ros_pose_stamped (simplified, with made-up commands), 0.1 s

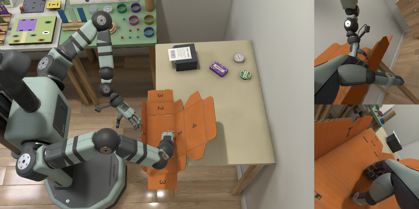R 553 -40 815, 8 0 -100, 6 100 1, 52, tips 15 9 104, 18 74 105, 3 73 105, -10 74 102. L 386 42 863, 16 -31 -94, -78 54 -32, 69, tips 57 4 95, 18 -75 105, 3 -81 105, -10 -80 102. Base. Camera 576 -541 2155, -5 47 -88, 100 -1 -5
right_pose: {position: {x: 0.5528, y: -0.0401, z: 0.8148}, orientation: {x: 0.031, y: 0.999, z: 0.003, w: 0.039}}
right_gripper: {position: 0.0520}
right_thumb: {thumb_x: 0.0146, thumb_y: 0.0090, thumb_z: 0.1039}
right_index: {index_x: 0.0183, index_y: 0.0743, index_z: 0.1053}
right_middle: {middle_x: 0.0034, middle_y: 0.0728, middle_z: 0.1051}
right_ring: {ring_x: -0.0102, ring_y: 0.0735, ring_z: 0.1022}
left_pose: {position: {x: 0.3858, y: 0.0417, z: 0.8626}, orientation: {x: -0.442, y: 0.879, z: -0.180, w: 0.002}}
left_gripper: {position: 0.0693}
left_thumb: {thumb_x: 0.0572, thumb_y: 0.0043, thumb_z: 0.0950}
left_index: {index_x: 0.0176, index_y: -0.0747, index_z: 0.1048}
left_middle: {middle_x: 0.0035, middle_y: -0.0806, middle_z: 0.1051}
left_ring: {ring_x: -0.0100, ring_y: -0.0801, ring_z: 0.1018}
base: {forward: 0.0000, left: 0.0000, turn_left: 0.000}

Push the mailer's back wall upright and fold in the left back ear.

right_pose: {position: {x: 0.5580, y: -0.0452, z: 0.8033}, orientation: {x: 0.034, y: 0.999, z: -0.005, w: 0.038}}
right_gripper: {position: 0.0541}
right_thumb: {thumb_x: 0.0129, thumb_y: 0.0066, thumb_z: 0.1042}
right_index: {index_x: 0.0173, index_y: 0.0728, index_z: 0.1057}
right_middle: {middle_x: 0.0034, middle_y: 0.0727, middle_z: 0.1052}
right_ring: {ring_x: -0.0102, ring_y: 0.0734, ring_z: 0.1022}
left_pose: {position: {x: 0.4128, y: 0.0850, z: 0.8881}, orientation: {x: -0.478, y: 0.855, z: -0.199, w: -0.041}}
left_gripper: {position: 0.0594}
left_thumb: {thumb_x: 0.0122, thumb_y: -0.0010, thumb_z: 0.1042}
left_index: {index_x: 0.0175, index_y: -0.0701, index_z: 0.1051}
left_middle: {middle_x: 0.0034, middle_y: -0.0745, middle_z: 0.1051}
left_ring: {ring_x: -0.0101, ring_y: -0.0725, ring_z: 0.1018}
base: {forward: 0.0002, left: 0.0000, turn_left: -0.001}
